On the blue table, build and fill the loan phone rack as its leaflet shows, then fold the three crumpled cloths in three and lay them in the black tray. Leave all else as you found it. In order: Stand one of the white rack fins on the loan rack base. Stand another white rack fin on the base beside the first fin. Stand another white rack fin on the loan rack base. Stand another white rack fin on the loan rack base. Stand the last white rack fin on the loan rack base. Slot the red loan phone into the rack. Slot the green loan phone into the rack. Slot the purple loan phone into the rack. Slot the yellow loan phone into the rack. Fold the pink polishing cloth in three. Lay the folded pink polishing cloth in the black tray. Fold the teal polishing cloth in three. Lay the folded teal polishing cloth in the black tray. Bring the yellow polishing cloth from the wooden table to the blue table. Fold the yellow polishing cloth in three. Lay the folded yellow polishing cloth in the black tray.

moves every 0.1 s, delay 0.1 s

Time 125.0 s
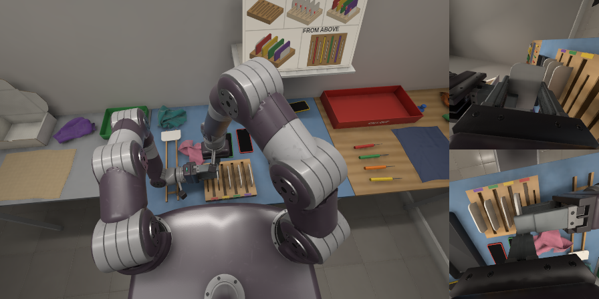C561 R492681335500600500401500489003e510561310 L494683327599500512500600500059e433615334 E497560

hold
hold
hold
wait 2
L496500498
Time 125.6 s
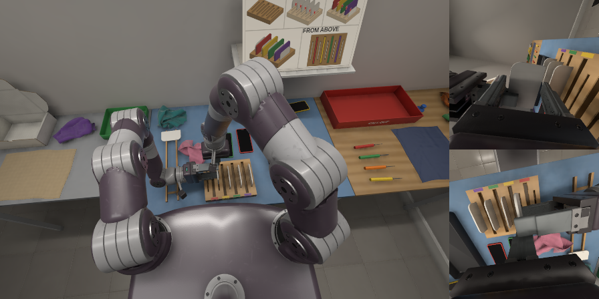C561 R492681335500600500401500489003e510561310 L494683327599500512500600500072e433615334 E497560

L491500497
L483499497
L478499497501500501500
R500500499 L478501498502501503500
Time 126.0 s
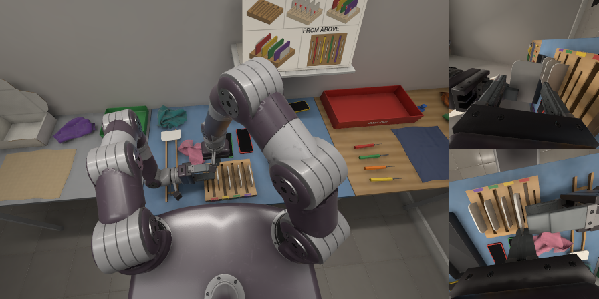C561 R492681335500600500401500489003e510561310 L488683327599500512500600500072e427615332 E497560

R501501499 L483501501504503506500
R501506499 L488502505507506510500
R502511500 L492503507509507512500
R502516501 L494504508510507513500
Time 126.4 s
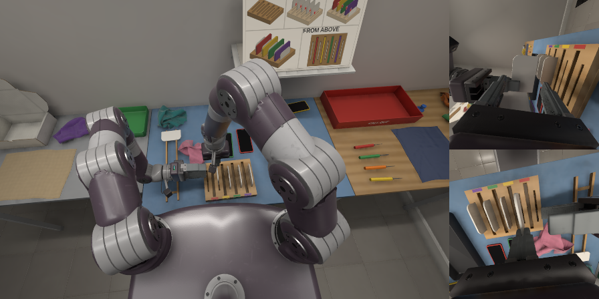C561 R493683335500600500401500489003e510562311 L481684328599510506489599508072e421611330 E497560

R501519500 L494504508510507513500
R501520499 L493503508510507513500
R501520499 L492503508510507513500
R501520500501501501500 L492503508510507513500
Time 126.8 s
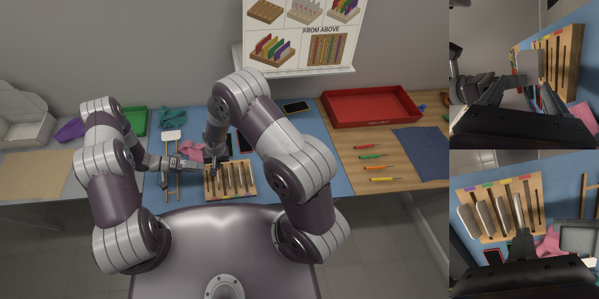C561 R493692335500600500401500489003e508568314 L478686332596529499473593525072e422601331 E497560

R501519500 L493503509510507513500
R502515500 L493503509510507513500
R502509500 L492503509510507513500
L492503509510507513500
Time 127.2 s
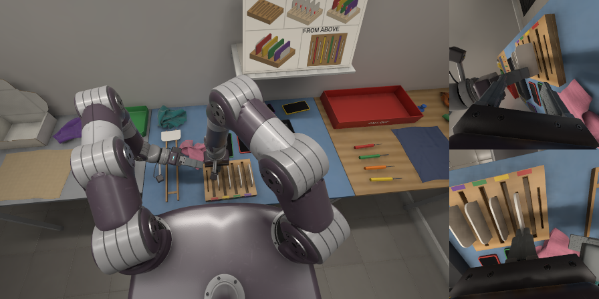C561 R493700336499600500401499490003e506575317 L474688336588547495459581543072e425593330 E497560

R501500499 L492503509510507513500
L492503509510507513500
L491503510510507513500
L491503510510507513500
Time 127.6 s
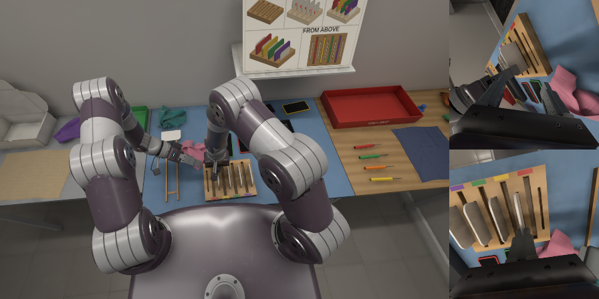C561 R493700336499600501401499490003e506576318 L470690341577564495451564559072e429585330 E497560

L491502510510507513500
L491502510510507513500
L492502510510507513500
L491502510510507513500
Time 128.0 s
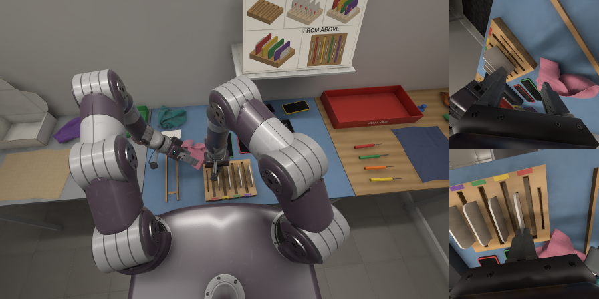C561 R493700336499600501401499490003e506576317 L466691346563578498448544573072e433580329 E497560

L491502510510507513500
L491502511510507514500
L491502510510507513500
L491501510510506513500
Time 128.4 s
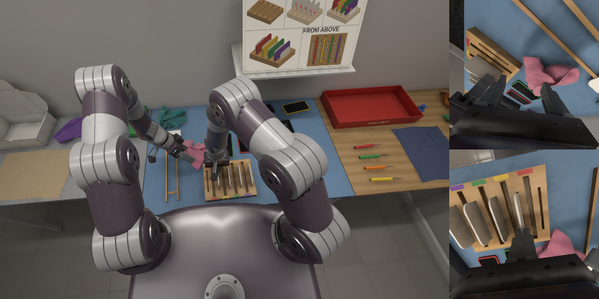C561 R493700336499600501401499490003e506576317 L461693351546588505450522584072e438575327 E497560

L491501511510506513500
L491501511510507513500
L490501512510507513500
L491500512510507513500
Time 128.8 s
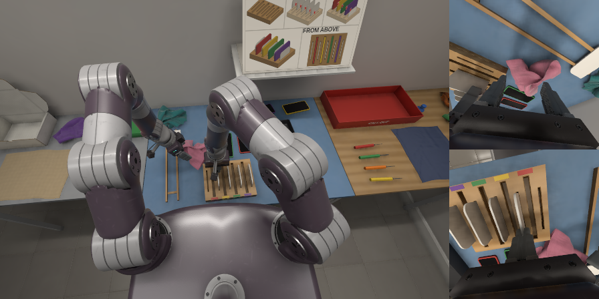C561 R493700336499600501401499490003e505576317 L457694356530594515457499590072e442573326 E497560

L491500511510507513500
L491500511510507513500
L490500511510506513500
L491499511510506513500
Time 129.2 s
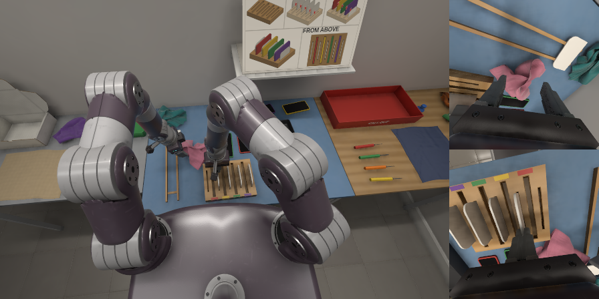C561 R493700336499600501401499490003e505576317 L452694362514595527469478593072e446574321 E497560

R500499499 L491499511510507513500
L489501513506506511500
L488503514502505509500
L492503510
